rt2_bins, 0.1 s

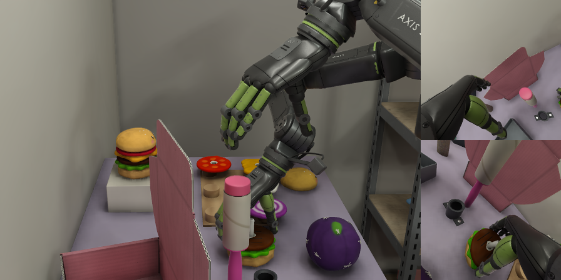R 479 -92 50, 0 1 -100, 98 21 0, 89, tips 15 -11 123, 20 93 128, 4 92 126, -13 90 122, -28 91 109. L 533 114 351, 0 0 -100, -100 0 0, 96, tips 15 12 123, 21 -106 124, 4 -106 125, -13 -107 122, -28 -104 102. Base. Camera 793 759 611, -24 -90 -37, -97 26 1

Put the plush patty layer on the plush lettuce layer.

0 128 128 129 128 128 128 11 128 127 127 128 130 128 128 130 128 128 130 128 128 130 127 128 128 128 128 128 128 0 128 128 128 128 128 128 128 128 128 128 128 128 128 128 128 128 128 128
